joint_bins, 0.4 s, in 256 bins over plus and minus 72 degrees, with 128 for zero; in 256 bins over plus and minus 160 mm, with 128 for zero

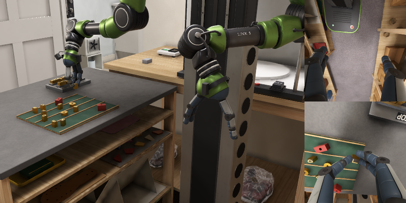R joints 89 1 82 34 -97 67, 142 -578 77, -5 -3 -100, -91 -41 5, 10, tips 0 -15 145, 12 10 145, -12 14 147. L joints -35 -32 118 -34 -109 -60, 224 189 139, 0 0 -100, 0 100 0, 126, tips 0 75 145, 12 -74 147, -12 -74 147. Torso joints 838. Base. Camera 955 643 533, -69 -63 -36, -68 74 0

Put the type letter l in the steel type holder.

140 133 123 141 157 160 0 128 128 128 128 128 128 128 128 128 128 128 128 128 128 128 255 128 128 128 128 128 128 128 128 128 128 128 128 128
